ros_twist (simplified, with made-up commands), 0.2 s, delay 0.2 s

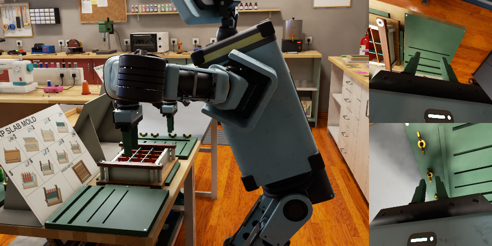R 393 -431 42, 0 0 -100, 0 100 0, 24. L 347 256 183, -1 0 -100, 0 100 0, 50. Base. Camera -27 1306 555, 19 -95 -26, -98 -19 -2

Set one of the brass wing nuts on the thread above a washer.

right_twist: {linear: {x: -0.017, y: 0.000, z: -0.058}, angular: {x: 0.00, y: 0.00, z: 0.02}}
right_gripper: {position: 0.024}
left_twist: {linear: {x: 0.000, y: 0.000, z: 0.000}, angular: {x: 0.00, y: 0.00, z: 0.00}}
left_gripper: {position: 0.050}
cmd_vel: {linear: {x: 0.000, y: 0.000}, angular: {z: 0.00}}
